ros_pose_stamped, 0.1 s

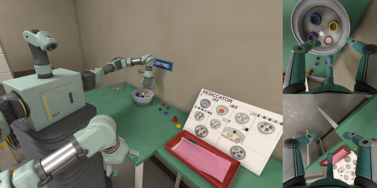R 489 -30 135, -1 39 -92, 0 92 39, 80, tips 0 -48 147, 41 24 147, -42 24 147. L 239 689 146, -2 1 -100, -48 88 2, 69, tips 0 56 147, 31 -18 147, -31 -18 147. Base. Camera 725 -332 616, -42 79 -44, 87 48 3
right_pose: {position: {x: 0.4894, y: -0.0298, z: 0.1354}, orientation: {x: 0.003, y: -0.980, z: -0.200, w: 0.003}}
right_gripper: {position: 0.0802}
right_thumb: {thumb_x: 0.0000, thumb_y: -0.0483, thumb_z: 0.1468}
right_index: {index_x: 0.0415, index_y: 0.0239, index_z: 0.1466}
right_middle: {middle_x: -0.0416, middle_y: 0.0241, middle_z: 0.1468}
left_pose: {position: {x: 0.2386, y: 0.6892, z: 0.1457}, orientation: {x: 0.246, y: -0.969, z: -0.006, w: 0.009}}
left_gripper: {position: 0.0689}
left_thumb: {thumb_x: 0.0000, thumb_y: 0.0563, thumb_z: 0.1467}
left_index: {index_x: 0.0307, index_y: -0.0181, index_z: 0.1469}
left_middle: {middle_x: -0.0306, middle_y: -0.0178, middle_z: 0.1468}
base: {forward: 0.0000, left: 0.0000, turn_left: 0.000}

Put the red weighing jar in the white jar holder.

right_pose: {position: {x: 0.4891, y: -0.0298, z: 0.1357}, orientation: {x: 0.003, y: -0.980, z: -0.201, w: 0.003}}
right_gripper: {position: 0.0805}
right_thumb: {thumb_x: 0.0000, thumb_y: -0.0485, thumb_z: 0.1467}
right_index: {index_x: 0.0419, index_y: 0.0244, index_z: 0.1465}
right_middle: {middle_x: -0.0419, middle_y: 0.0244, middle_z: 0.1469}
left_pose: {position: {x: 0.2770, y: 0.6712, z: 0.1439}, orientation: {x: 0.271, y: -0.963, z: -0.004, w: 0.006}}
left_gripper: {position: 0.0687}
left_thumb: {thumb_x: 0.0000, thumb_y: 0.0555, thumb_z: 0.1470}
left_index: {index_x: 0.0309, index_y: -0.0183, index_z: 0.1469}
left_middle: {middle_x: -0.0308, middle_y: -0.0174, middle_z: 0.1467}
base: {forward: 0.0000, left: -0.0001, turn_left: 0.000}
